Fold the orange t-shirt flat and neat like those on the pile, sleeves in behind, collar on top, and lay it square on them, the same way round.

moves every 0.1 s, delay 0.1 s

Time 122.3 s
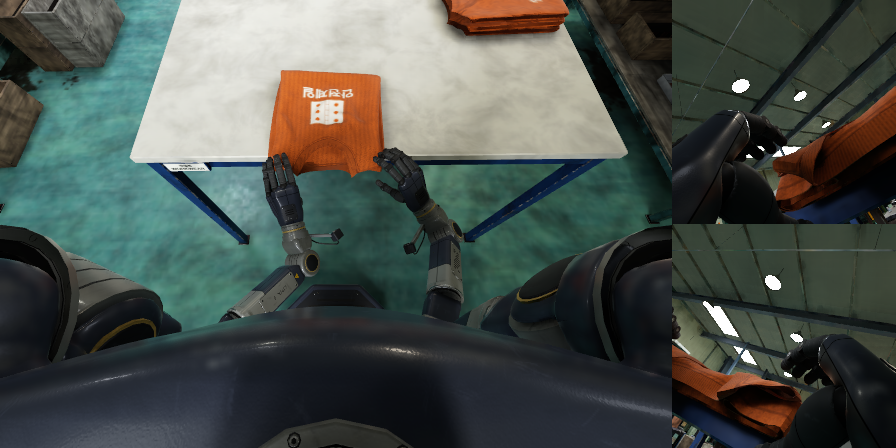C569 R530644341430521568485402515079t515500624i521594625m504594625r487594622l472595607e551630240 L471644340473521594506598480079t515500624i521406625m504406625r487406622l472405607e444628229 E500569

R493500510 L499500510
R493500510 L499500510
R493500510 L499500511
R493499510 L499499511
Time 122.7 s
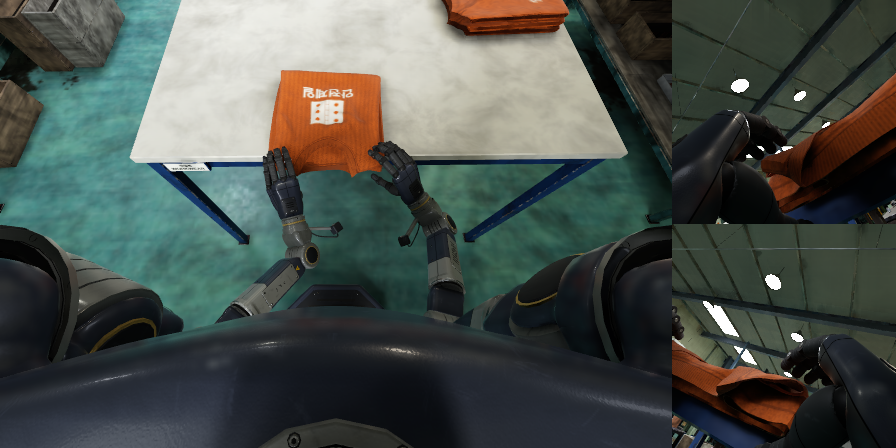C569 R528645346430521568485402515079t515500624i521594625m504594625r487594622l472595607e555630242 L470645345473521594506598480079t515500624i521406625m504406625r487406622l472405607e445629233 E500569

R493499510 L499499509
R494499508 L499498508
R495498504 L499498505
R497498502t500501500i500499500m500499500r500499500l500499501 L499499502t500499500i500501500m500501500r501501500l500501500
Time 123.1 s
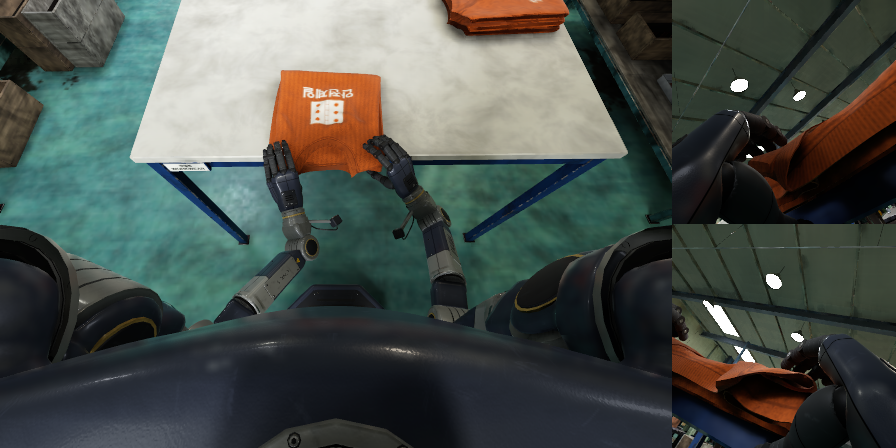C569 R524645350430521568485402515079t515500624i521594625m504594625r487594622l472595607e559630246 L470644350473521594506598480079t515500624i521406625m504406625r487406622l472405607e446630236 E500569

R499497500499500499500 L500497500499500499500
R500495499i500498500r500498500l500498501 L500496499498500499500t500498500r500502500l500501501
R500494499499501499500t500506501i500496501m500498501 L500495499498500500500t500494500i500504500m500501500
R500494500498501498500t500501500i500497500m500499500r500498500l500499500 L500494499498500500500t500497500i500503500m500503500r500502500l500502501
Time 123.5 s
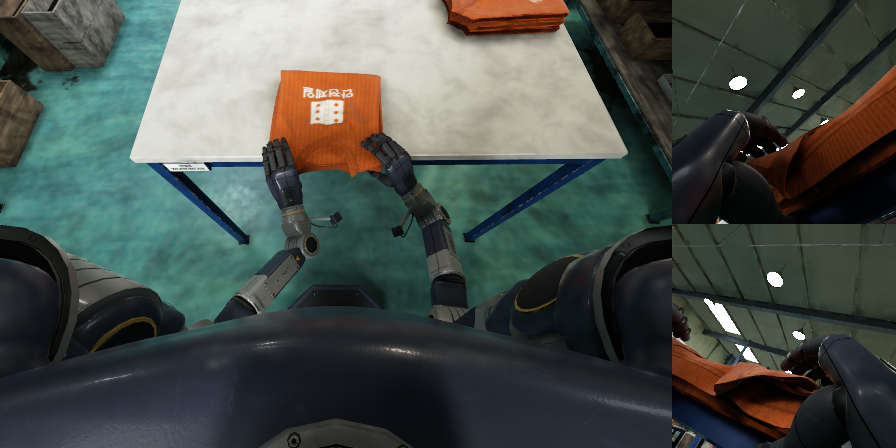C569 R524643351430523568484403516077t515501624i521593625m504593625r487593622l472593608e559630245 L470643350473522594507597479078t515499624i521407625m504407625r488407622l472406607e446629235 E500569

R500495499498500498500t500505500i500496500m500498500r500494500l500495501 L499494499498500499500t500495500i500503500m500502500r500502500
R500496499499500498500t500501500i500498500m500497500r500497500l500498501 L500495499498500499500t500499500i500502500m500504500r500503500l500502501
R499496498498500498500t500504500i500497500m500498500r500494500l500495501 L500496499497500499500
R498496498497500497500t500510500i500494500m500496500r500495500l500496500 L499497499495500499500t500499500i500503500m500504500r500503500l500503501
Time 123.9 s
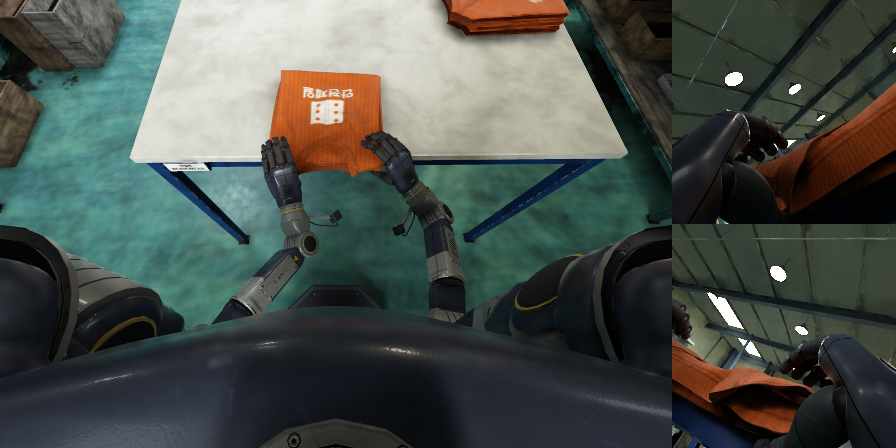C569 R524642351431526567481404518070t515505625i521588625m504591625r487588622l472590609e557630243 L470641350473526593507597475070t515495624i521410625m504409625r487409622l472408608e446629234 E500569

R498496497497500496500t500501500i500498500m500499500r500497500l500497500 L499497497495500499500t500495500i500503500m500501500r500506500l500506501
R499497496496500496500t500506500i500495500m500497500r500496500l500497500 L500497496495500498500t500497500i500503500m500503500r500503500l500502501
R500497496496500497500t500498500i500501500m500497500r500502500l500502500 L500497496495500498500t500495500i500503500m500502500r500506500l500505500
R499497496497500497500t500501500i500499500m500496500r501500500l500501500 L499497497496500499500t500499500m500503500r500501500l500501500
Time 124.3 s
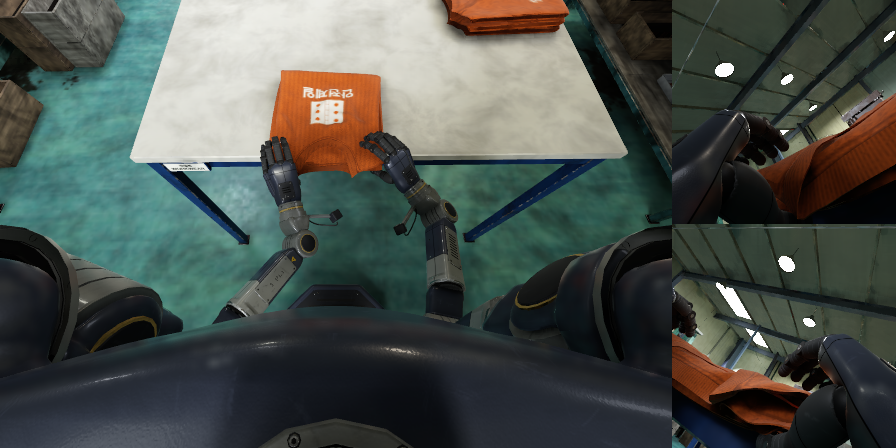C569 R523641350433534566476406523062t515509625i521584625m504588625r487584622l472586609e553630241 L470641349474534591509594468064t515492624i521414625m504412625r487414622l472413609e445628231 E500569

R499497496497500496500t500502500i500498500m500499500r500496500l500496500 L499497497496500499500t500496500i500503500m500501500r500505500l500505500
R499497496496500496500t500507499i500494500m500499500 L500497496495500499500t500492500i500505500m500502500r500504500l500503500
R499497497496500496500t500501500i500499500m500499500l500496500 L500497497495500499500t500498500i500501500m500501500
R499497497497500497500t500506499i500496500m500496500r500496500l500497500 L499497498495500499500t500494500i500504500m500503500r500503500l500503500
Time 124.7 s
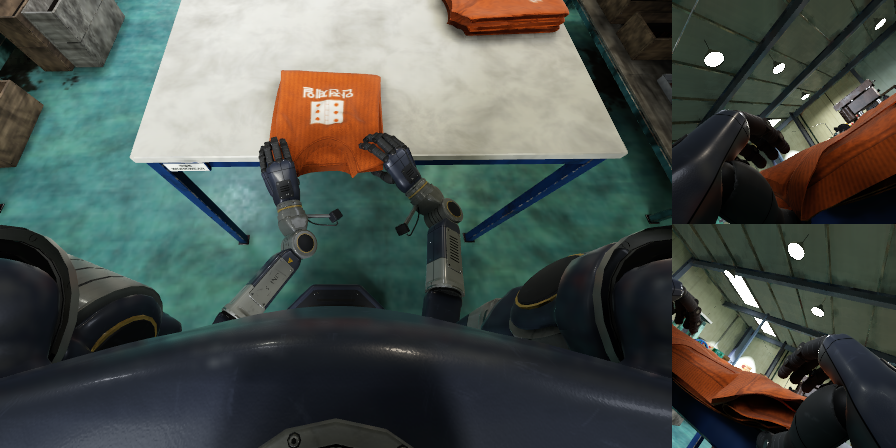C569 R523640349435541564471409529056t515512625i521581625m504585625r487581622l472582609e550630238 L470640348475540588511591461057t515488624i521417625m504415625r487419622l472417610e444628228 E500569

R499497497497499497500t499500500i500499500m500500501r501500500l500501500 L499497498495500498500t499500500i500501500m499500500r500501500l500501500
R499496498496500496500t500501500i500499500m500496500r500501500 L500496497495500498500t500501500i500502500m500504500r500499500l500499500
R499496498496500496500 L500496498495500499500t500502500
R499497498497500497500i500499500m500496499r499500500l500499500 L500497498496500499500t500500501i500502500m500504500r500501500l500500499
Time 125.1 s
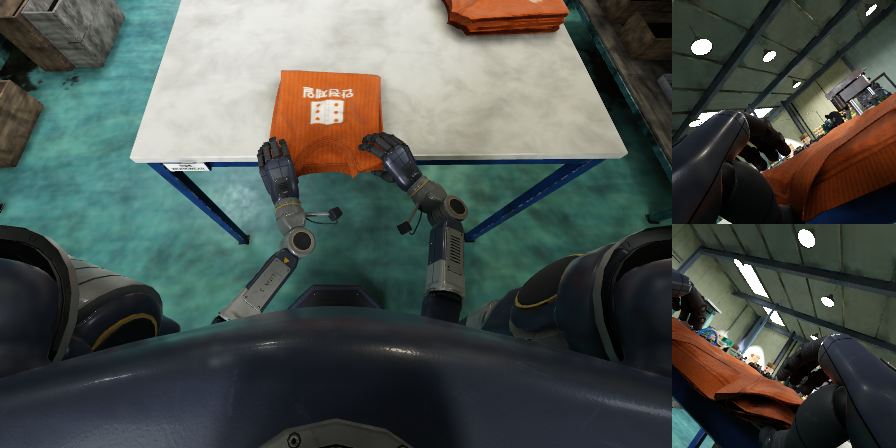C569 R523639348437548561466412534051t515515624i521579625m504583626r488579622l472582609e549629237 L469639347476548584513588454052t515485624i521420625m504417625r488421622l472419610e444627226 E500569

R499497498497500497500t500504500i500498500m500500499r500495500l500495500 L500497498496500499500t500496500m500499500r500504500l500504500
R499497498497500496500t500508499i500495500m500499500 L500497499495500499500t500491499i500504500m500501500r500505500l500504500
R500497499496500496500t500502500i500499500l500496500 L499497499495500498500t500498499i500501500m500501500r500504500l500504500
R500497499496500496500t500506499i500496499m500497500r500497500l500497500 L500497499495500498500t500494499i500504500m500504500r500504500l500504500
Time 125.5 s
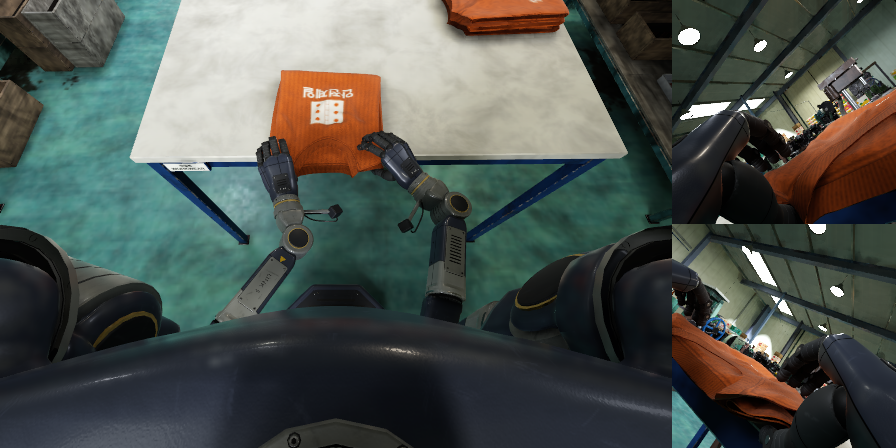C569 R522638347440554558461416538046t515518624i521577625m504580625r487576622l472578609e548629236 L469638347477554581515584448047t515482624i521422625m504419625r488423622l472421609e444627225 E500569

R500497500497500497500t500499500i499500500m500501500r500500499l501500500 L500497500495500499500t500502500i500500501m500501500r500501500l500501500
R499497500497500497500t500504500i500497500m500499500r500498500l500498500 L500497501496500499500t500496500i500502500m500501500r500502500l500502500
R499497500497500496500t500498501i500501501m500497501r500502500l500502500 L499498501496500499500t500502501m500503500r500498500l500498500
R499498501497500496500t500502500i500499500m500499500r500498500l500498500 L499498501495500499500m500504500r500499500l500499500
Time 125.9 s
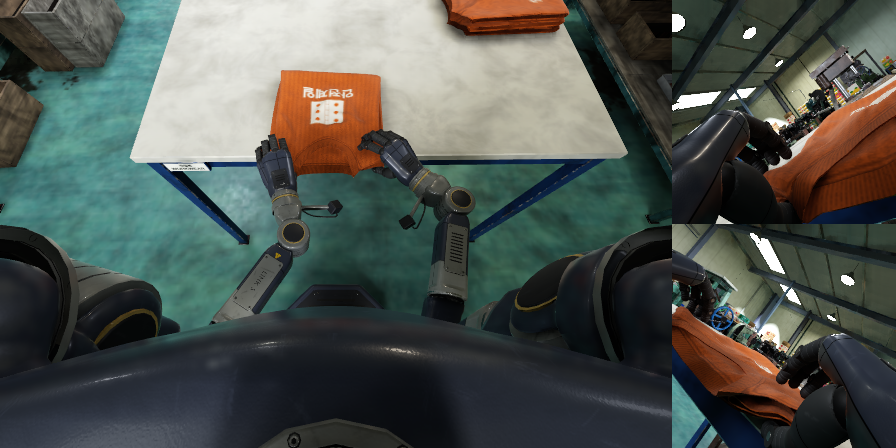C569 R523638347442560556457420542041t515520624i521575625m504579625r487574621l472576609e549629236 L469637347478560577517580442042t515480624i521424626m504422625r488426622l472424609e444627225 E500569

R499498501497500497500t500507499i500497500m500498500r500497500l500497500 L500498501495500499500t500498500i500503500m500501500r500503500l500503500
R500498501497500497500t500499500i500499500m500497500r500501500l500501500 L500498501496500499500t500501500i500501500m500501500r500500499l501500500
R500499501i500501500r500502500l500502500 L500498501498500499500m500501500r500499500l500499500
Ri500502500 Lt500501500i500499500l500498500
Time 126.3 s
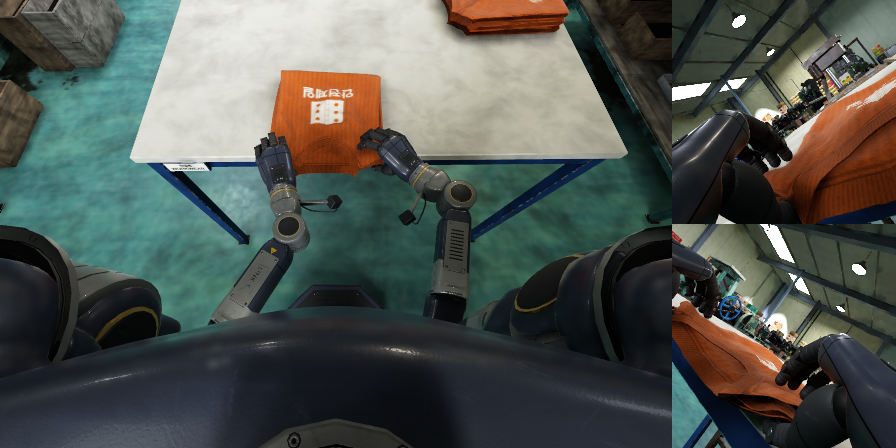C569 R522637348446566552452425546035t515524624i521572625m504577625r487572622l472574609e550629237 L469637348479566572518575436039t515479624i521427625m504424625r488427622l472425609e445627225 E500569

Lr500499500
R500499499 L500500499
Rt500501500r500497500l500497500 Lt500499500r500503500l500503500
R500500500499500499500i500499500m500499500r500499500l500499500 L500501500498500499500t500495500i500502500m500501500r500506500l500506500
R500501500497500497500t500502500i500497500m500498500r500498500l500498500 L500501500497500499500t500498500m500502500r500502500l500502500
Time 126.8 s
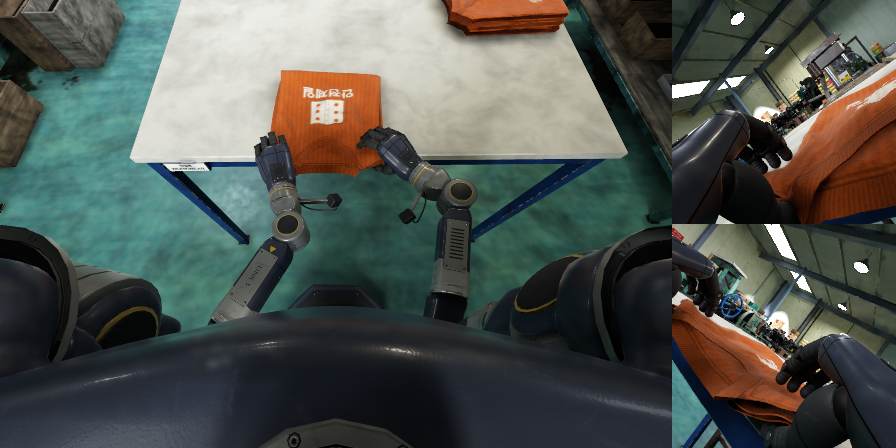C569 R522637348447567552452426547039t515520624i521574625m504574625r487573622l472575609e550629237 L469637348480567571518574435039t515480624i521426625m504426625r488426622l472425609e445627226 E500569

R499501501497500497500t500505500i500498500r500496500l500496500 L500500501496500499500t500495499i500503500r500504500l500504500
R499501501497500497500t500503500i500497500m500497500r500498500l500498500 L500501501496500499500t501489498i500506499m500504499r500503500l500503500
R500501500497500497500t500504500m500498500r500495500l500495500 L500501500496500499500t501484496i500509498m500505499r500504500
R501501500497500497500t500508498i500495499m500497499r500496500l500496500 L500501500496500499500t501484496i500509498m500505499r500503500l500503500
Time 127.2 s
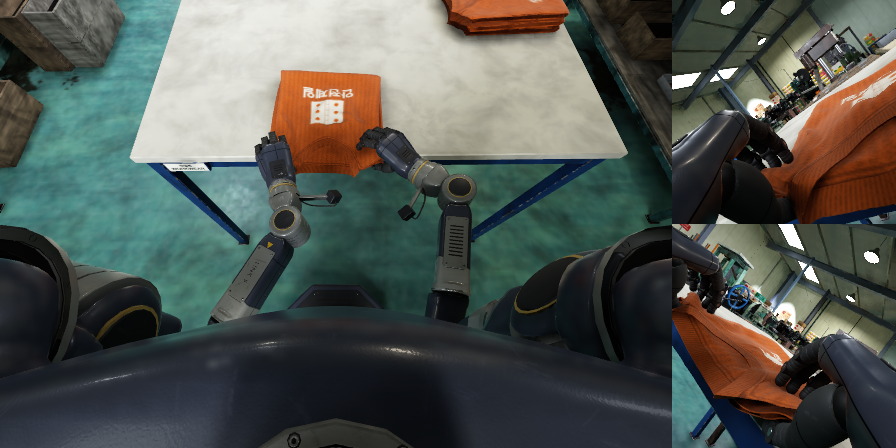C569 R522638349450572548449430550033t515523624i521571625m504571625r487570622l472572609e551630238 L469638348481572567520570431027t516472623i521431625m504429625r488432622l472430609e446628227 E500569

R500501500497500497500t500502500i500499500m500499500 L500500500496500499500m500505499r500503500l500503500
R500500500497500497500t500507498i500496499m500497499r500497500l500497500 L500500500496500499500t500497500i500503500m500503500r500503500l500504500
R500500500498500497500t501511497i500494499m500496499 L499500500496500499500t500501501m500502500r500503500
R500500500498500497500t501517495i500491498m500494499r500498500 L499500500496500499500r500503500l500503500
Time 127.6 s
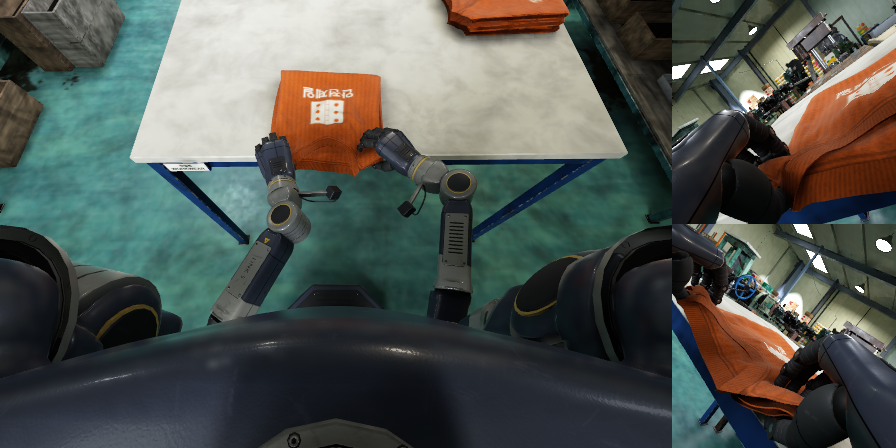C569 R523639349453576545446435553024t515529623i521568625m504569625r487566622l472568609e553630240 L469638349482576563521565427011t516462621i521437624m504434624r487435622l472434609e446628228 E500569

R500499500498500498500t501515496i500492498m500495499r500498500l501498500 Lt500501501i500501500m500502500r500503500l500503500
R500499499t501511496i500492498m500495499r500497500l501497500 L500500499499500500500i500501500r500503500
Rt501508498r500497500 Lt500499500i500502500
Rm500496499r500497500l500498500 L501500499501500500500t500496499i500503500m500502500r500502500l501501500
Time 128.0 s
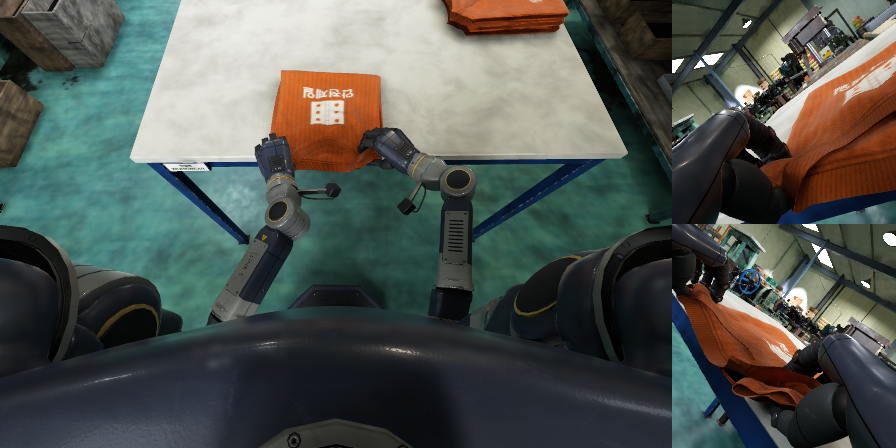C569 R523639349455578543444438554009t516540621i521564624m504565624r487564622l473565609e554630240 L469639349483578560521562425013t516464622i521437624m504435624r487438622l472437609e447628229 E500569

R501500499501500501500m500496499l500498500 Lt500494498i500504499
R501500498t501510496i499491498m500495499r500497500 L500500498501500500500t500492498i500505499m500503500r500502500l500501500
R501500498501500501500t501511496i499490498l500498500 L500500498502500500500t501489496i499507498m500504499l500501500
R502500499501500501500t501514494i499488497m500494498 L501500498t501487495i499509497m500505498l500501500
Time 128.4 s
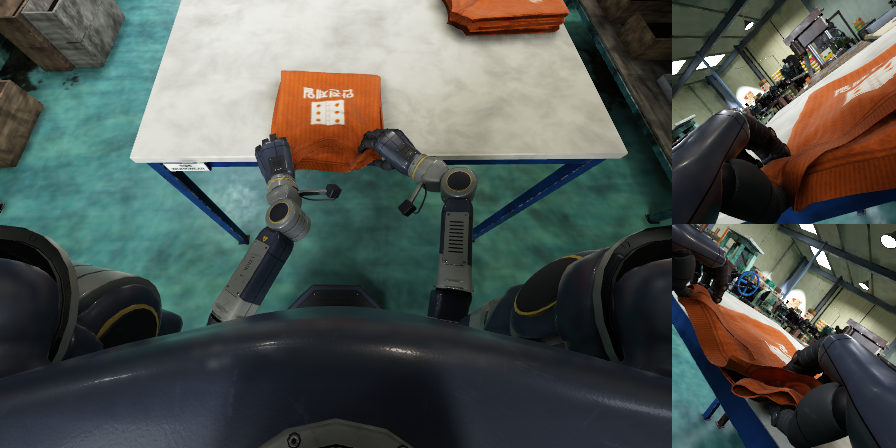C569 R523639349454577544445437554008t516540621i521563624m504564624r487562622l473563609e553630240 L469639348483577561521563426010t516462622i521438624m504436625r487439622l473438609e447628229 E500569

R502500499501500501500t502516493i500487496m500493498r500498499 L501500497501500501500t501485494i499511497m500506498r500502500l500502500
R502500498501500501500t502518493i500486496r500497499l500498500 L500500497501500501500t501484493i500512496m500506498
R501501498501500501500t502518492i500486495m501493498 L500501498501500500500t502482492i500513496m500506498
R501500498501500501500t502519492i499485495m501492498 L500500498502500500500t502481492i500514495m500507498r500502499l500501500
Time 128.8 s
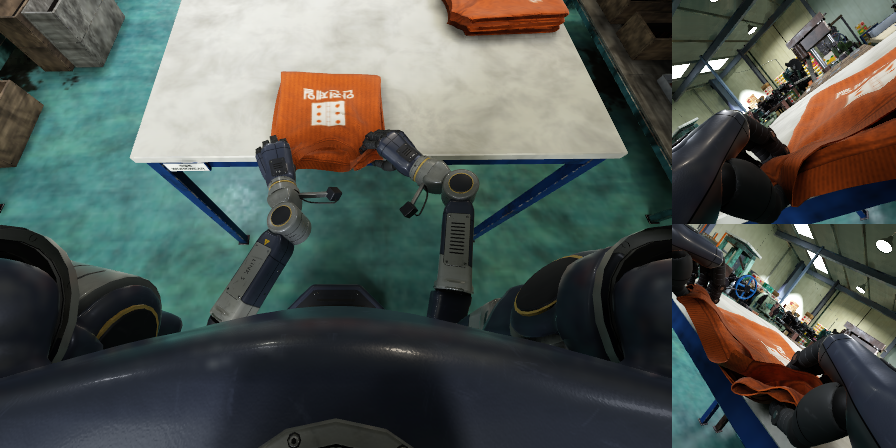C569 R523639348453576546446435553007t516541621i521563625m504562625r487560622l472561609e553630240 L470638348482576563521565427006t516459621i521439625m504438624r487441622l472440609e446628228 E500569

R502500498t502519491r500497500l500499500 L501500497
R502500497501500501500i499484494m500492497l500499500 L501501497501500500500t502481492i499515495r500503499l500502500
Rt502520491r501496500 Lm501508497
Ri499484495m500492497l500499500
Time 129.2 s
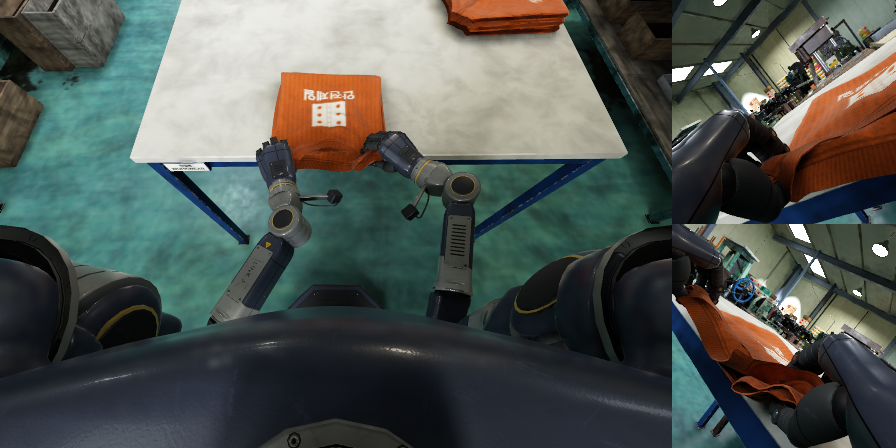C569 R524639348452574547447433552006t516541621i521563625m504562625r487560622l472560609e552630239 L470638347482574565521567429005t517458622i522438625m504439625r487442622l472441609e446628227 E500569

Lt501482492r501503500l500501500
Lt502481491i499516494
Ri499483494m500491497r500497499l500499500 Lt502480491m500508497
Rt502521491
Li499517494
Lm500509497l500501500
Ri500482494m501491496r500497499l500499500
Lt501479490i498517494r500503499
Rt502522490
Rr500496499
hold
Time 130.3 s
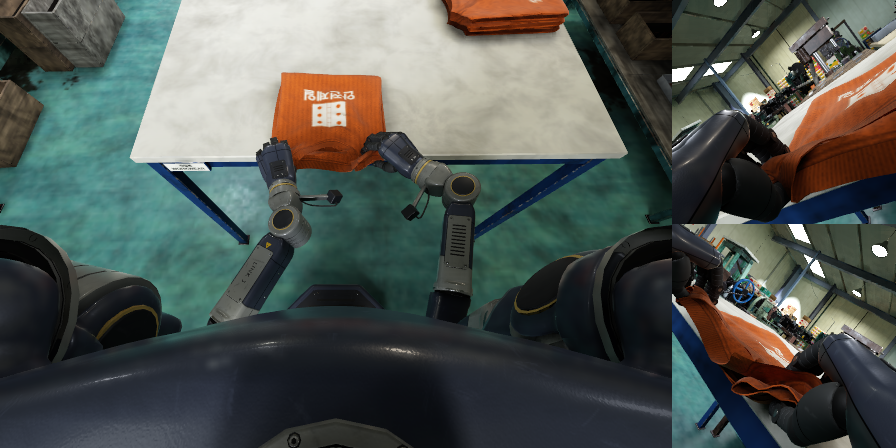C569 R524639348452574547447433551006t516541622i520563626m504561626r487558623l472557609e552630239 L470638347482574565520567429005t516459622i521439625m504440625r487443622l472443609e446628227 E500569

Lt502478490i499518494
Rm500490496r501497499
Ll500501500
L499501499m501510496r500503499
R500498500l500499500 L499499499t502477489
R500496500i500481493 L499497499
R500493500 L500494500
R500491500 L500491501i500518493r501503500
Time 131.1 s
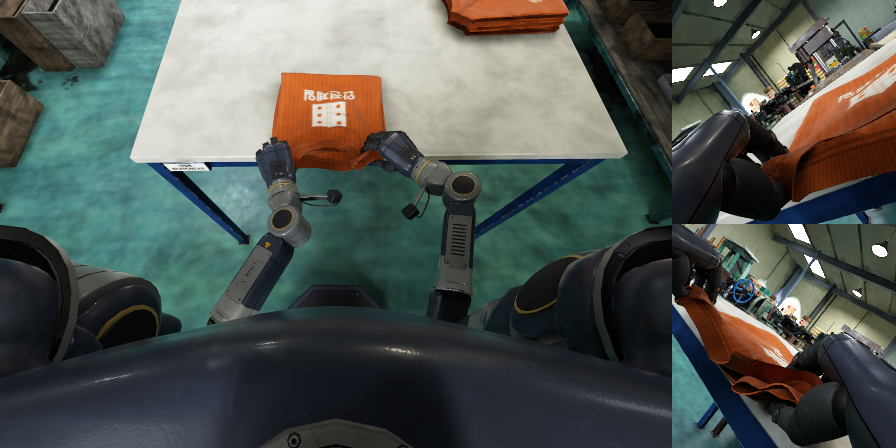C569 R524638348452574547447433552006t516541622i520563626m504561626r487558623l472557609e552630239 L470638347482574565520567429004t516459622i521439626m504440625r487444622l472444609e446628227 E500569

R500489501r500497499 L500489501l501501500
R500487501500500499500 L500487501499500500500i499518493
R500485502 L499485501
R500484503499500500500 L499484502
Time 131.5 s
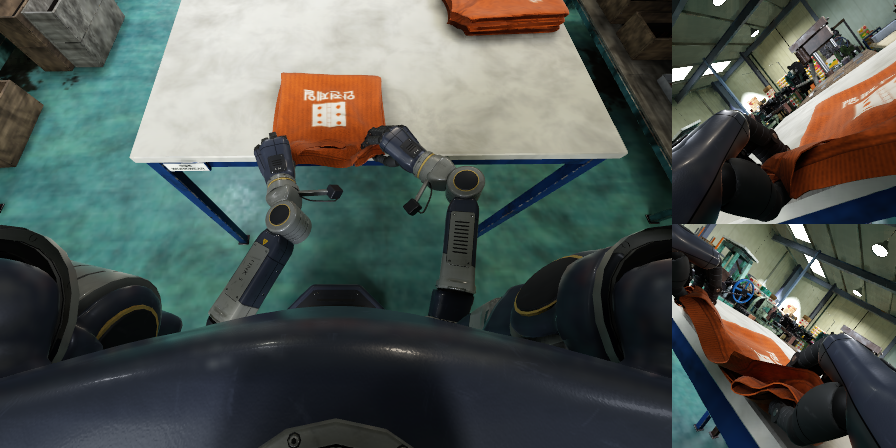C569 R524633349452575546446434552005t517541622i522563626m504560625r487557623l472556609e553630240 L470633348482575564520566428004t517459622i522440626m504441625r488445623l473445609e446628228 E500569

R500483503 L500482503r500502499
R500481504500501499500 L500481504499501500500
R500478505500501499500 L500479505
R500476505499500499500 L500477506
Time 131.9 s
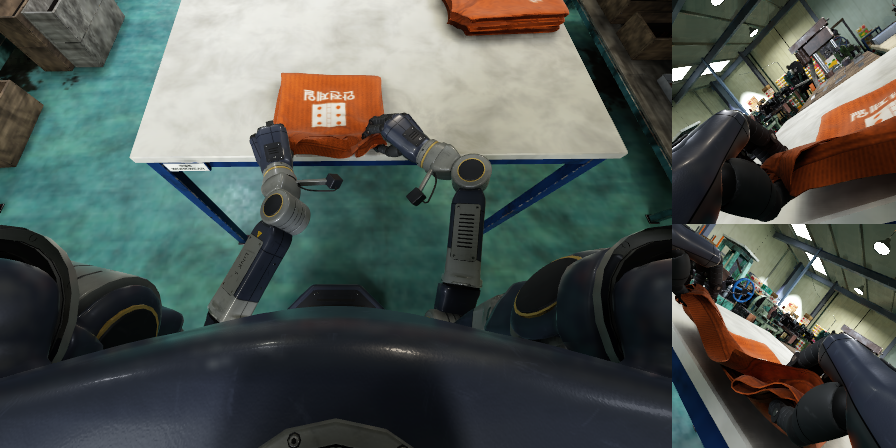C569 R524626351453576546446435553005t517541622i522563626m504560625r487557623l472556609e557630244 L470626349483575563520566427004t517459622i521440626m504441625r487445623l473445609e447629232 E500569

R500475506e521498518 L500475506499500499500
R499474507 L499473507498501499500
R500471508499501499500 L498470510
R498468509 L498467512498501500500
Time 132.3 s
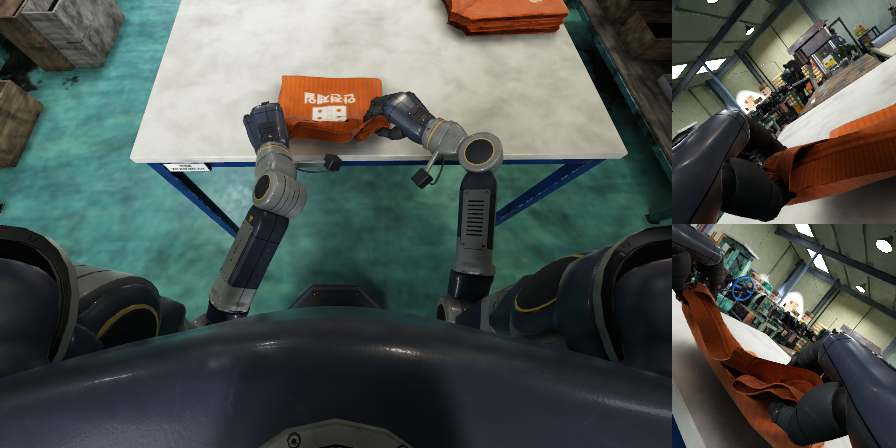C569 R524617353454577545445436553005t517541622i522563626m504560625r487557623l472556609e565630251 L470617352484577562520564426004t517459622i521440626m504441625r487445622l473445609e449630240 E500569

R497465511499501498500 L497465515498502499500
R496463512498502498500 L496463518498502499500
R495461513498502498500 L495462520497502499500e504491554
R494461514498503498500 L494461522497503499500
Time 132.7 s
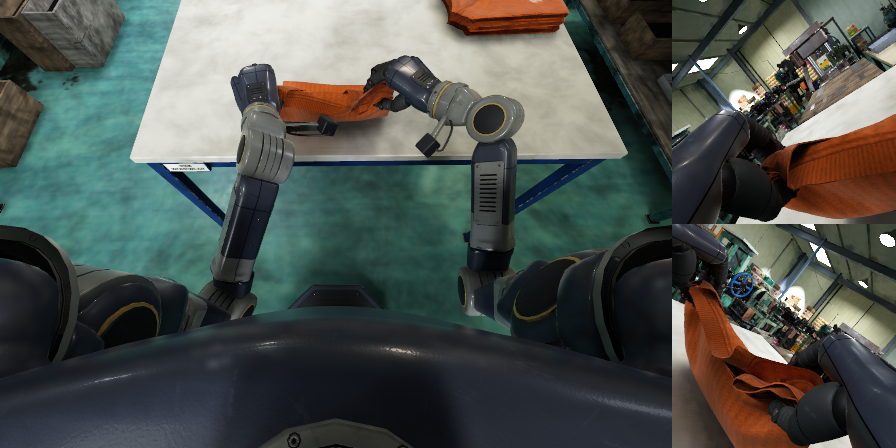C569 R523603358456579543444438556005t517541622i522563626m504560625r487557623l472556609e576625266 L469603358486579560519562424004t517459622i521440626m504441625r487445622l473445609e452630258 E500569

R493461514498503498500 L493460524498503500500
R493461514499503498500 L493460525498503500500
R492462514499503499500 L493462526498503499500t502476489r500502499
R491465514499503499500 L492464526498503499500
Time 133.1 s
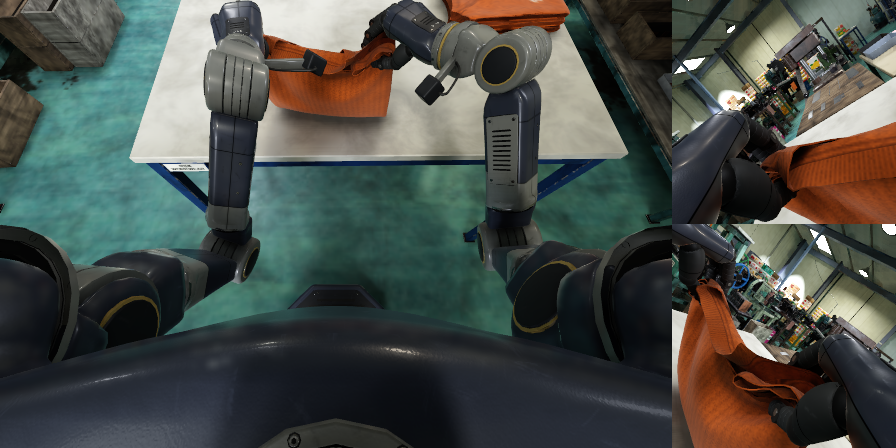C569 R520586364461582542444442560005t517541622i522563626m504560625r487557623l472556609e583614285 L467586368489581557516558420004t517459623i521440626m504441625r487445622l473445609e453621282 E500569

R489467513499503499500 L490466526498504500500
R486468513499503499500 L488468527499505500500
R483468512499504499500 L486469528500505499500
R480469511500504499500 L483469529500505499500
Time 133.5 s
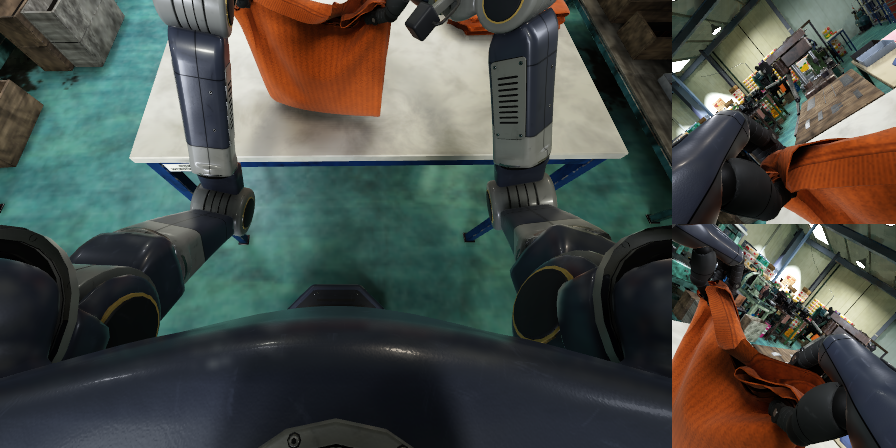C569 R515569372464583542447445564005t516541622i522563626m504560625r487557623l472556609e582601300 L462569382493584554510555417004t517459623i521440626m504441625r487446622l473445609e452608299 E500569

R476471511500504499500 L482470530499506500500
R474474511500504499500e485469523 L480473530499506500500
R473477510500503500500 L479477529500505499500
R473481509500503500500 L480481528501505499500
